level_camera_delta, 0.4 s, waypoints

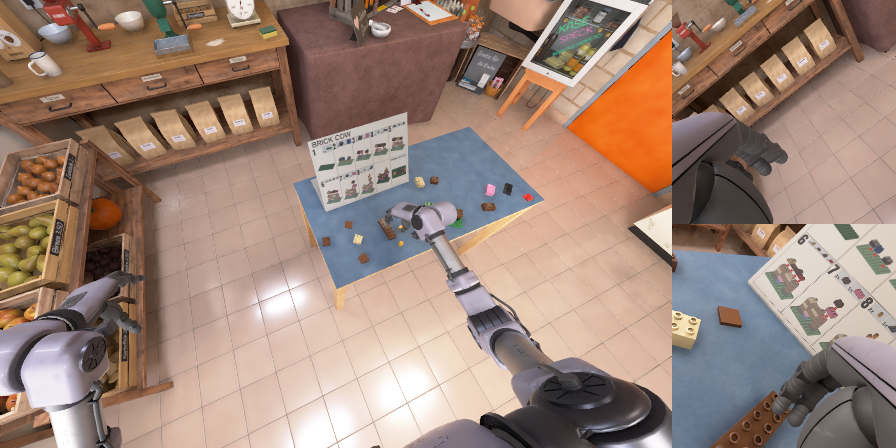R 233 781 409, 0 100 0, -68 0 73, 42, tips 15 18 124, 23 76 126, 5 75 126, -11 40 66, -27 38 59. L -457 535 80, 0 100 0, 39 0 -92, 96, tips 15 12 123, 26 -105 124, 5 -106 125, -16 -106 122, -40 -102 103. Base. Head -23 62. Camera 842, 0 88 47, 100 0 0

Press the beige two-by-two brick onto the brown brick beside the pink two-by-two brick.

R355513463500445500501t500499500i500500500m500500500r500500499l500500500 L500500500500500500500 B500500500 E501500
